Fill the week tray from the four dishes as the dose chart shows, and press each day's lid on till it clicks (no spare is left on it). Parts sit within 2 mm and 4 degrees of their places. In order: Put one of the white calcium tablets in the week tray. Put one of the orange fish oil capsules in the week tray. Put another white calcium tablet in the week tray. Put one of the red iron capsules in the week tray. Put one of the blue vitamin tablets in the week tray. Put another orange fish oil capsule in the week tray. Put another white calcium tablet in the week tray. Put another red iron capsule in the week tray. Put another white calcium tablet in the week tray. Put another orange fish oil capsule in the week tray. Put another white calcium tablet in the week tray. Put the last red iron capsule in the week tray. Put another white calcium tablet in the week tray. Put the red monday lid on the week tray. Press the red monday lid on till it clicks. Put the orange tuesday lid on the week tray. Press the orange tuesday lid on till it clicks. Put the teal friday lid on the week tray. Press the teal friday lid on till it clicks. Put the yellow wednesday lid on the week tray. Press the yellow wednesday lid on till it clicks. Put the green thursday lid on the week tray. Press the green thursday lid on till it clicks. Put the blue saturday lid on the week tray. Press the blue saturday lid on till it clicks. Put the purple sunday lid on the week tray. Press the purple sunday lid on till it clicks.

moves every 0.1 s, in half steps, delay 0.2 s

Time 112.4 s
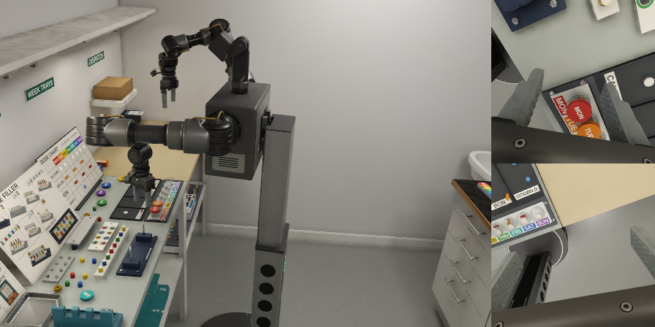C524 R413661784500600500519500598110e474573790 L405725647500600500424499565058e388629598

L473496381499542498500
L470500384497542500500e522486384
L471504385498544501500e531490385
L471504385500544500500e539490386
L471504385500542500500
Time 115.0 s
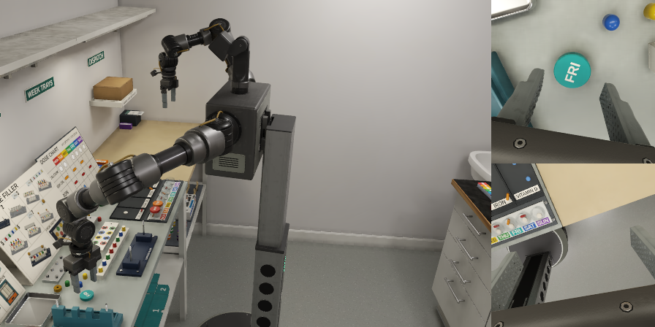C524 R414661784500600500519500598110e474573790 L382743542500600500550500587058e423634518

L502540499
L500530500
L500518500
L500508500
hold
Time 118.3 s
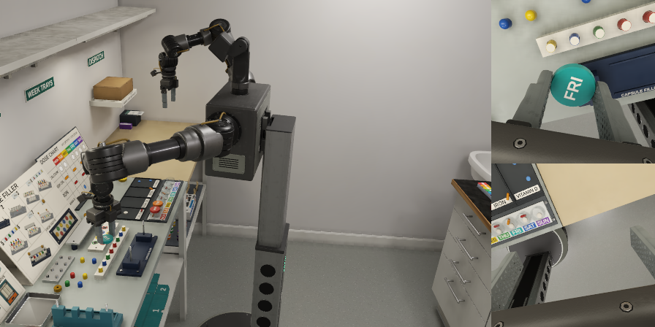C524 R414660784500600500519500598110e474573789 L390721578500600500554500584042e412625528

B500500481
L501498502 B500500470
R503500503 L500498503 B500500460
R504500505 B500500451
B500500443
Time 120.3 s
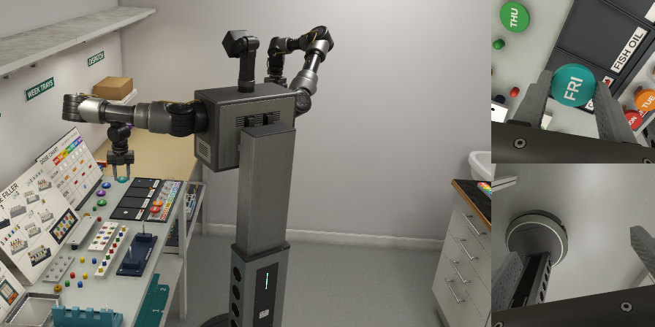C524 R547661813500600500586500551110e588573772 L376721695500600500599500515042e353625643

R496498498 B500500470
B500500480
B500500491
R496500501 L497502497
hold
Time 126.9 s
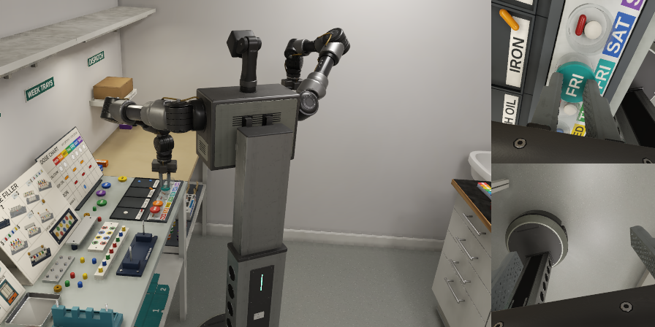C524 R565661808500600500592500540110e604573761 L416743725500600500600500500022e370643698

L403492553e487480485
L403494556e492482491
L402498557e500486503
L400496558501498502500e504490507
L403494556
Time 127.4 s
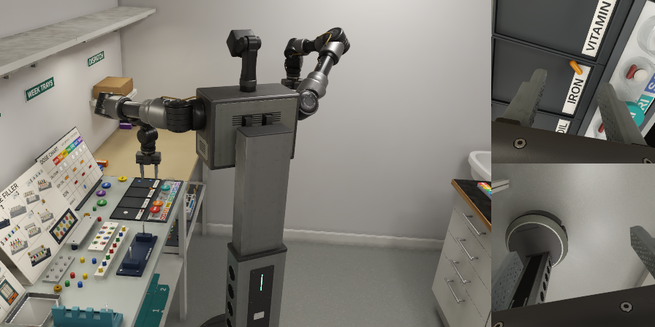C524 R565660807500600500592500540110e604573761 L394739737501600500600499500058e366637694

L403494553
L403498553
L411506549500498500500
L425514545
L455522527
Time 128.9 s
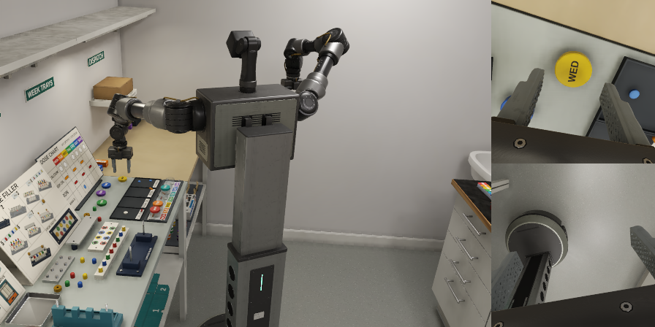C524 R565661808500600500592500540110e604573761 L358743757500600500600500502058e377643706

L500546500
L500536503
L501524502
L502514499
hold
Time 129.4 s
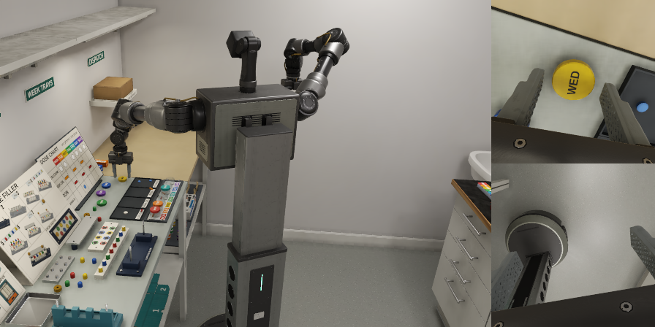C524 R565661808500600500592500540110e604573761 L358750757500600500600500502058e380649708

hold
L500500500500500500474
hold
hold
hold
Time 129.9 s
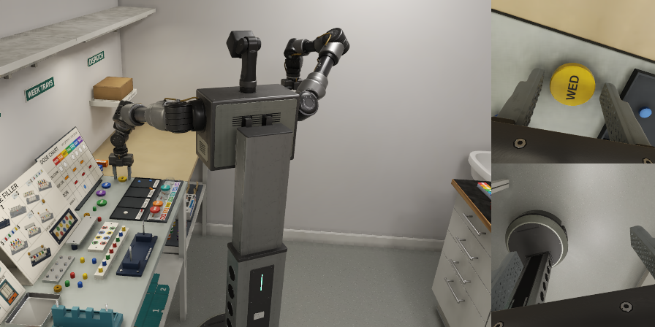C524 R565661808500600500592500540110e604573761 L358752757500600500600500502058e381651708

hold
hold
hold
hold
L500476497
L503450495
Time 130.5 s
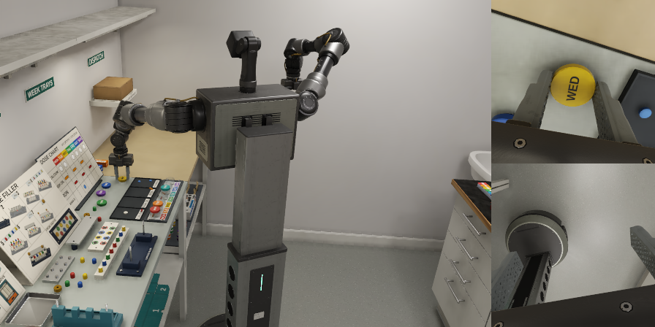C524 R565661808500600500592500540110e604573761 L358752757500600500600500502042e381651708

L516424481
L534420463500502500500
L553440442500504500500
L567472428499506498500
L576496420e460484440
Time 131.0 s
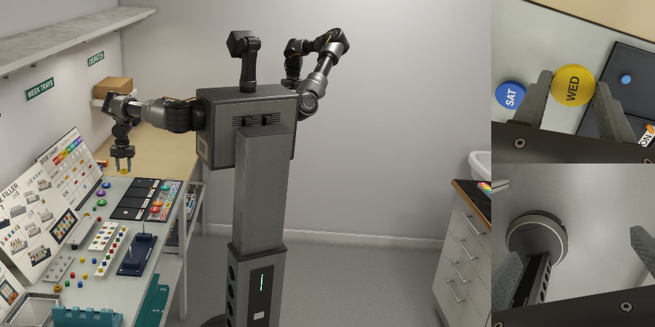C524 R565661808500600500592500540110e604573761 L362738753499600501600501501042e372639701

L578502421499504498500e470488452
L576506420499506498500
L578506419499506498500
L578506419499504498500
L576504420499504498500
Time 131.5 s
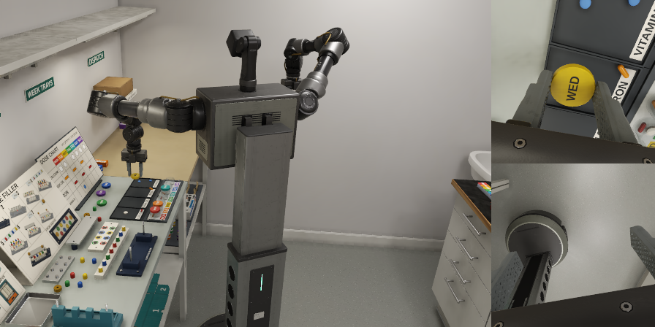C524 R565661808500600500592500540110e604573761 L381737733499600501600501496042e362634686

L575506418499506498500
L576506420
L575506421500504500500e504514505
L575506421500506500500
L568506429
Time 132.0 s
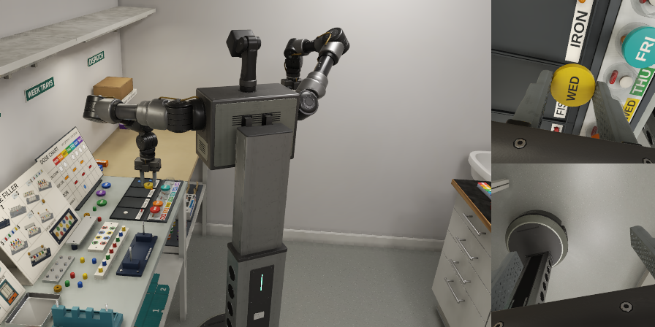C524 R565661808500600500592500540110e604573761 L401738713500600501600500493042e359637681

L559510440499504498500
L534518463
L514522483
L502518496
hold
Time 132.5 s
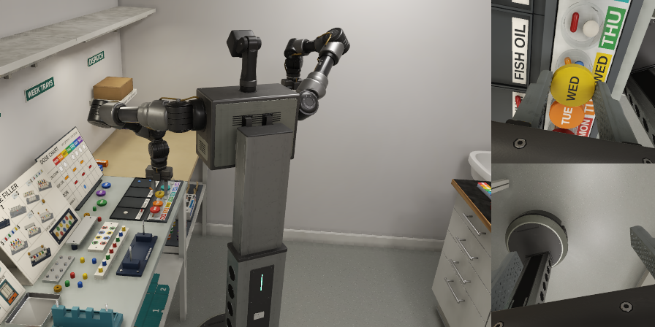C524 R565661808500600500592500540110e604573761 L415741699500600501599500489042e362643684

hold
hold
hold
hold
L501502502
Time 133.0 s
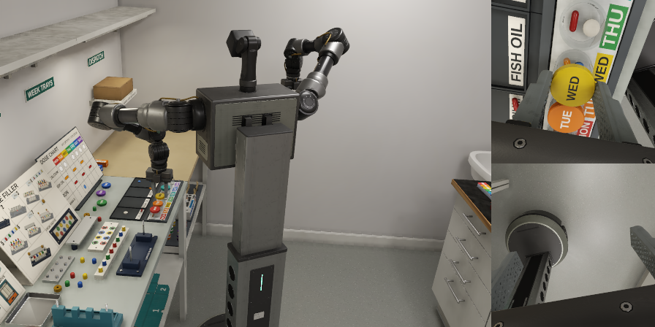C524 R565661808500600500592500540110e604573761 L415742698500600500599500489042e362645684

L501506504
L503510503
L501512502
L500510500
L497508500
hold
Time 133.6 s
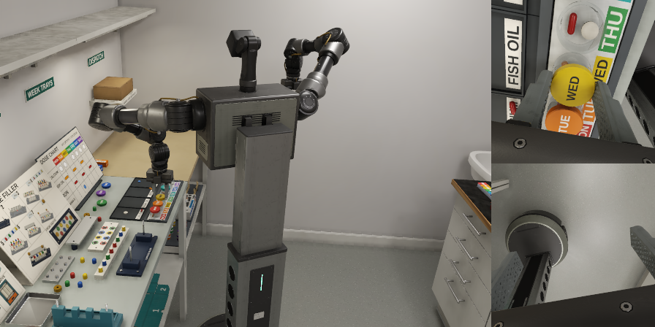C524 R565661808500600500592500540110e604573761 L416744699500600500599500489042e363646685

L500502500
hold
hold
L500502500500500500511
hold
hold
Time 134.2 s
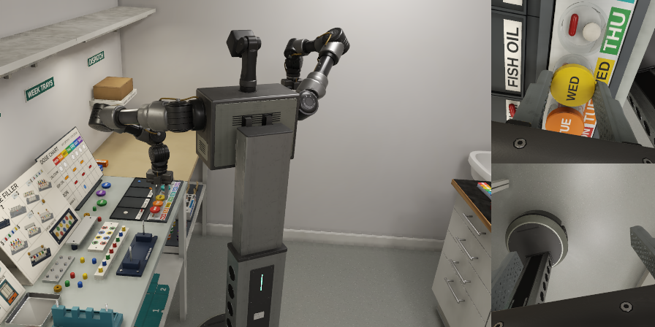C524 R565661808500600500592500540110e604573761 L415745699500600500599500489042e363647684

hold
L502494499
L502482499
L500478500
L500486500
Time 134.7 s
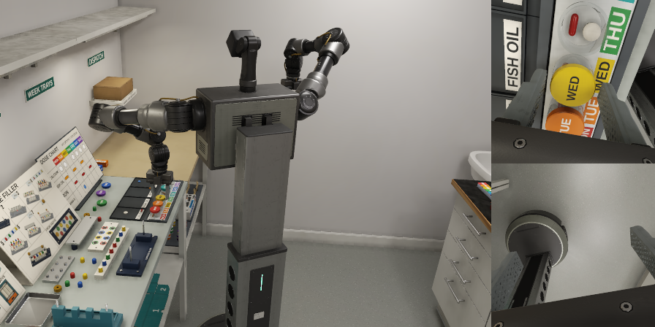C524 R565661808500600500592500540110e604573761 L415745699500600500599500489053e363647684

hold
hold
hold
L500500500500500500469
hold
hold
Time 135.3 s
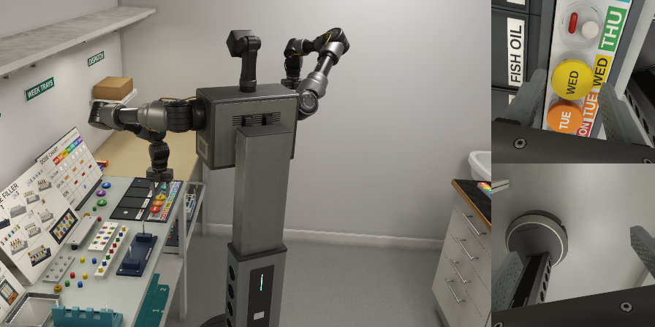C524 R565661808500600500592500540110e604573761 L415742699500600500599500489053e362645685

hold
hold
hold
L500504500
L500510500
L500516500
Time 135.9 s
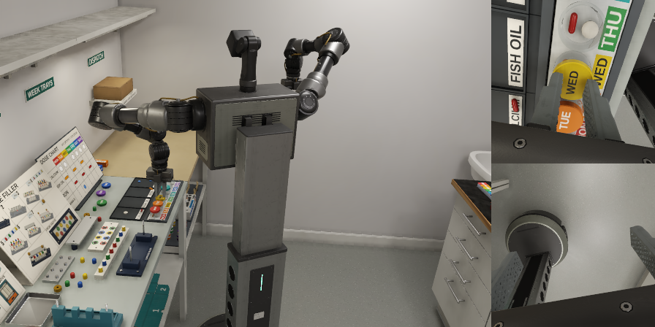C524 R565661808500600500592500540110e604573761 L415742699500600500599500489022e362645685

L500520500
L500524500
L498530501
L498534501
hold
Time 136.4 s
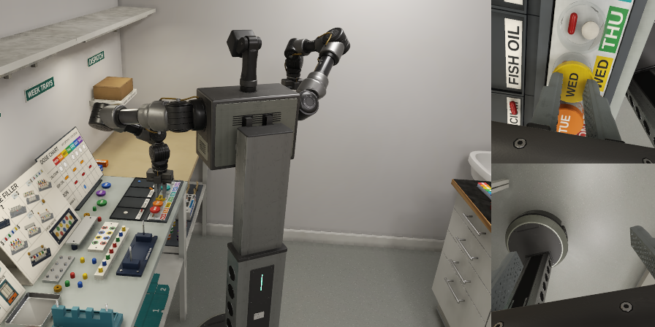C524 R566660807500600500592500540110e604573761 L416744699500600501599500489022e363647684

hold
hold
hold
L494504500e503496503
L486478499
L449470499500496500500
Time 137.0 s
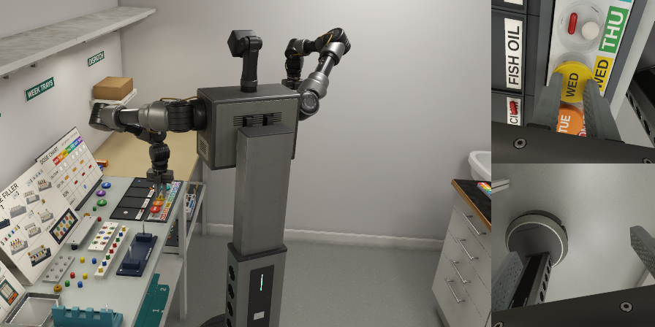C524 R566661807500600500591500540110e604573761 L416744699500600501599500489022e363647684

L414474494500494500536
L394488493500492500500
L391492492500490500500
L388496495500488500500
L391496498500488500500e481478422
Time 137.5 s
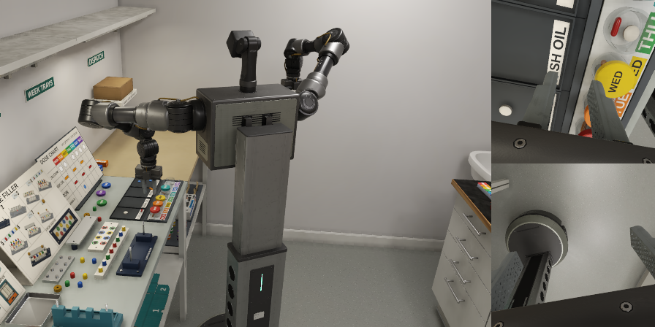C524 R565661808500600500592500540110e604573761 L401739698500600500600500493039e355639670

L389496499501488502500e487476435
L390496496501488502500
L390496494501488502500
L393498494500488500500
L401506495500490500500
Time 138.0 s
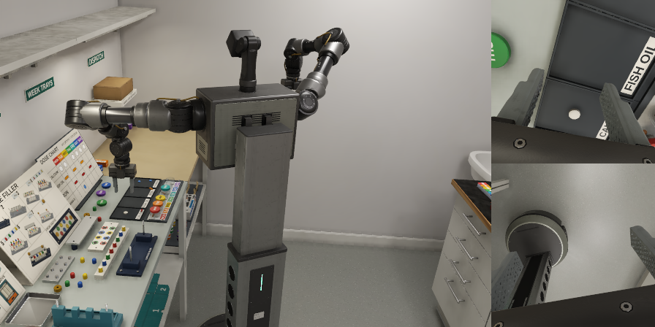C524 R565661808500600500592500540110e604573761 L373738697500600500600500503058e351634651

L416514497500492500500
L449524499
L480526501
L497518500
L500506500
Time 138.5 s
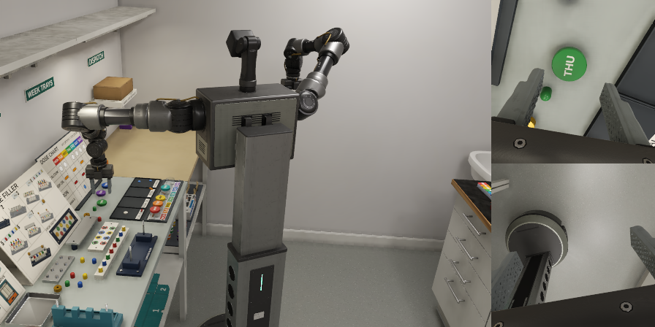C524 R565661808500600500592500540110e604573761 L350740695501600500599499511058e351634646

hold
hold
hold
L500522500
L502540499
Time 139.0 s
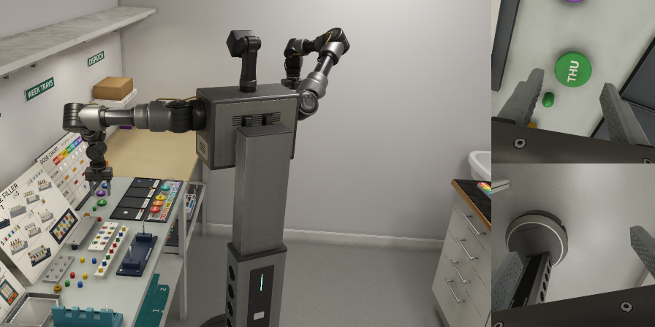C524 R565661808500600500592500540110e604573761 L350743695500600500599500511058e351636647

R500500500 L502546499
L500536500
L500524500
L500512500
L500504500
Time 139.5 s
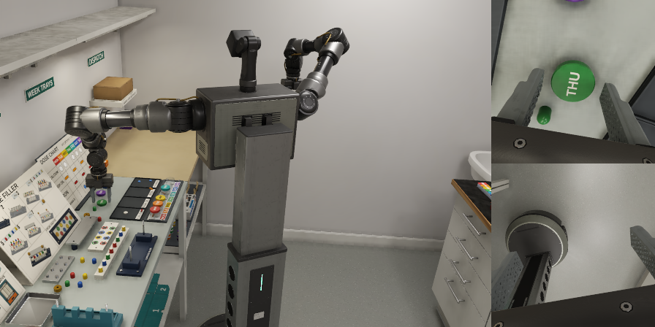C524 R565661808500600500592500540110e604573761 L350751695500600500599500511058e351640649

L500502500
hold
L500500500500500500474
hold
hold
hold
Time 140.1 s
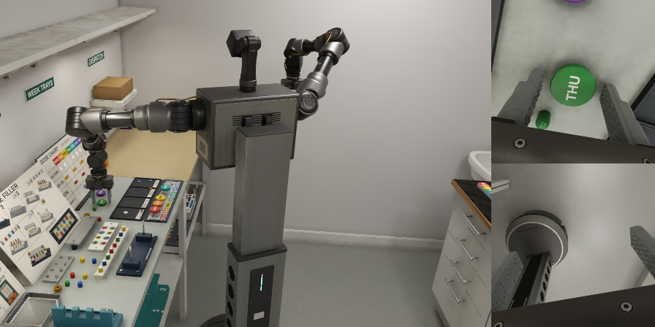C524 R565661808500600500592500540110e604573761 L350752695500600500599500511058e352641650

hold
hold
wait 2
L501476502
L506452500e495470491
L524428503500502500500e494460484
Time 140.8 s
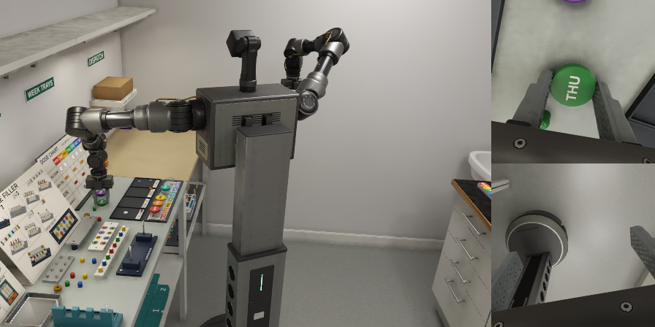C524 R565661808500600500592500540110e604573761 L350752695500600500599500511042e352641650

L546420508500506500500
L571440516498508501500
L591472520498510501500
L603494526499510498500
L604504524499510498500
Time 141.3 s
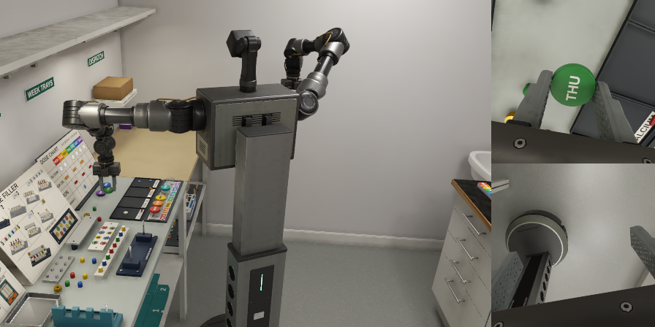C524 R565660807500600500592500540110e604573761 L360736698499600501600501507042e351633647

L606506526499510498500e511510569
L603506523500510500500e515506576
L606504523500510500500
L605504522500510500500
L606506523499510498500
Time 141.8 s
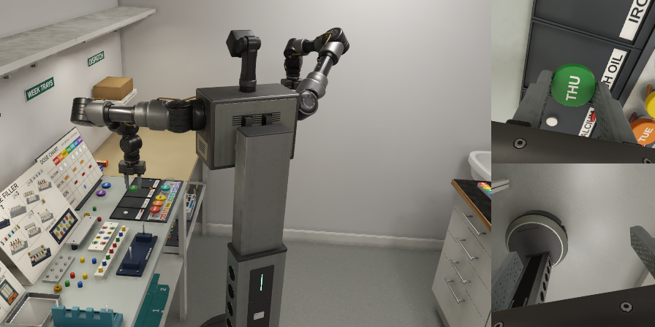C524 R565661808500600500592500540110e604573761 L387737704499600500600501498042e353635663

L602506524500510497500
L592508522502510499500
L578510518500508500500
L547518510500504500500
L519522504e515512521
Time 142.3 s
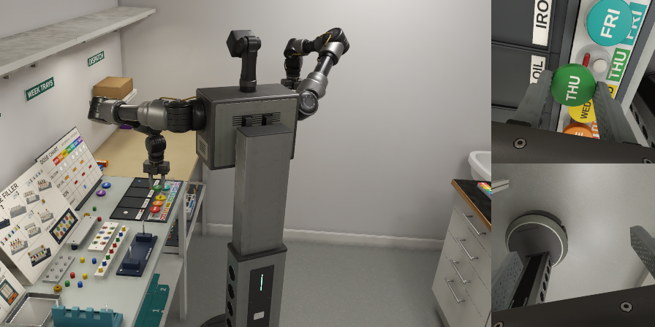C524 R565661808500600500592500540110e604573761 L412739711500600501599500489042e362640686

L503516500e505504506
Le501500502
hold
hold
hold
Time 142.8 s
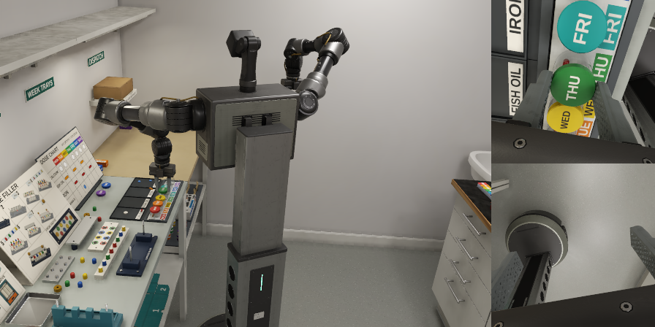C524 R565660808500600500592500540110e604573761 L416742712500600500599500488042e366643692

hold
L500504500
L498508501
L498512501
L500512500
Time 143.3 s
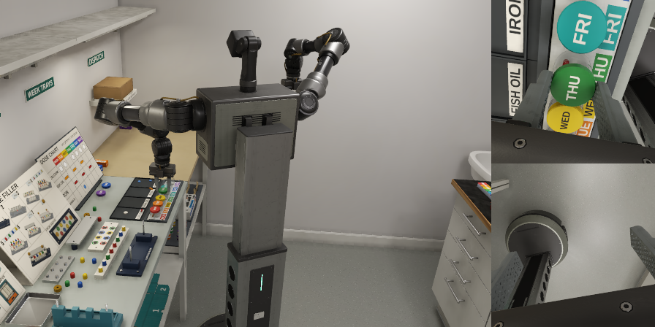C524 R565661808500600500592500540110e604573761 L416743712500600500599500488042e366643692

L500510500
L500508500
hold
hold
hold
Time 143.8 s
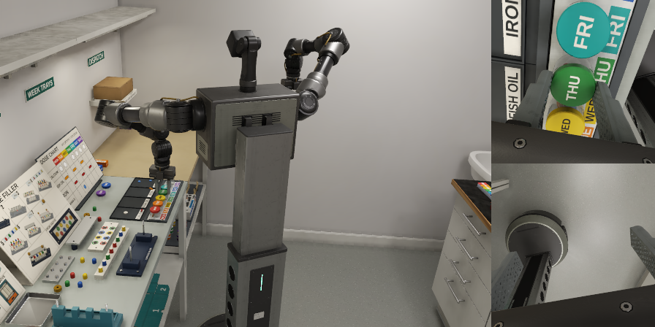C524 R565661808500600500592500540110e604573761 L416745712500600500599500488042e367645692

L500500500500500500511
hold
hold
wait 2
L500488500
L499478498
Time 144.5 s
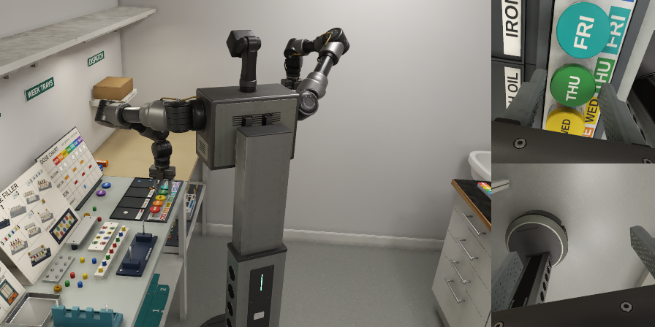C524 R565661808500600500592500540110e604573761 L416745712500600500599500488053e367645692

L500480500
hold
hold
hold
L500500500500500500469
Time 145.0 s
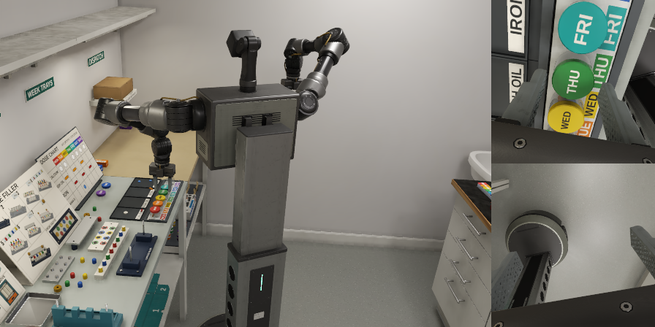C524 R565661808500600500592500540110e604573761 L416742712500600500599500488053e366643692

hold
hold
hold
hold
hold
L500504500
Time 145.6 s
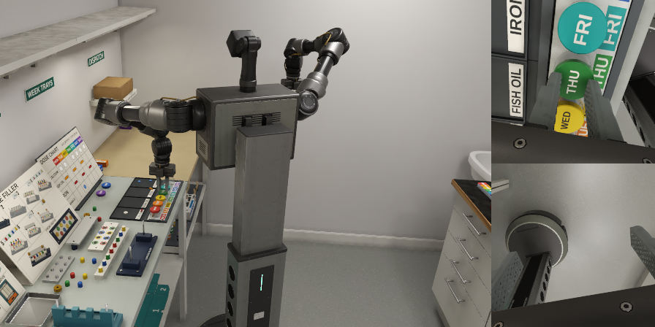C524 R565661808500600500592500540110e604573761 L416742712500600500599500488022e366643692

L499512498
L500518497
L499520498
L500524500
L500532500
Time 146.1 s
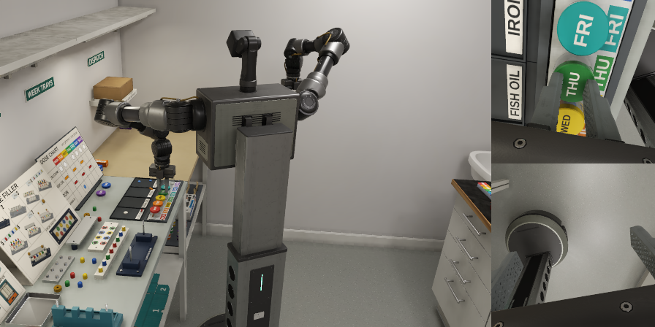C524 R565661808500600500592500540110e604573761 L416744712500600500599500488022e366644692

L500534500
L500536500
hold
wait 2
L496504501
L487478503
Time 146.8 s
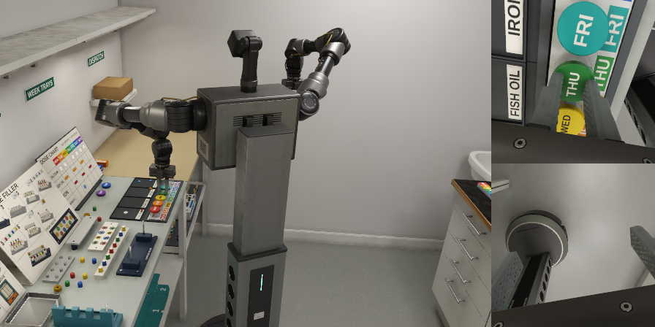C524 R566661807500600500591500540110e604573761 L416744712500600501599500488022e366645692

L452470517500492500500
L419476532500484500529
L401488534500478500500
L396492535500476500500
L393494538501472502500e480480464
